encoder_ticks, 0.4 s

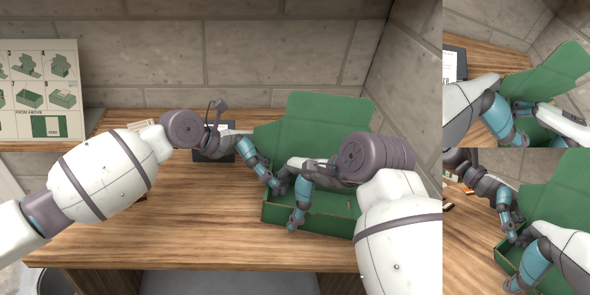R joints 31 28 -18 94 50 -76 4, 667 -200 853, -23 24 -94, 92 36 -13, 87, tips 22 5 153, 29 110 155, 8 115 152. L joints 44 11 -40 78 59 -53 52, 727 -168 897, -27 -84 -47, -93 10 35, 63, tips 21 -2 153, 22 -116 154, 9 -55 93. Torso joints 554. Base. Camera 236 -166 1379, 73 20 -65, 25 -97 -1
2402,2372,1848,3119,2614,1184,2093,87,22,5,153,29,110,155,8,115,152,2551,2172,1598,2931,2718,1449,2638,63,21,-2,153,22,-116,154,9,-55,93,554,0,0,2048

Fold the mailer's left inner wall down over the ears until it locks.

2392,2376,1846,3146,2594,1183,2113,65,22,23,153,29,100,155,6,108,154,2614,2161,1598,2830,2854,1356,2480,64,21,0,154,21,-115,155,9,-55,93,553,0,0,2048
